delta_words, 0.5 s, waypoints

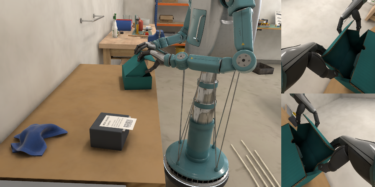R -2 345 1380, -65 65 -40, -35 -72 -60, 61, tips 16 8 124, 21 88 125, 4 81 125. L 24 345 1188, -73 65 21, 50 72 -48, 62, tips 16 -8 124, 21 -88 125, 4 -81 125. Base. Camera 1331, 1 40 92, 100 -2 0

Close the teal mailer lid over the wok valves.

R right 0 close 44t501527497i500479499m500488498 L right 10 up 22 near 23 tipaway 1 ccw 3 tipright 6 close 25t500494501i500507501m500500500 B500500500
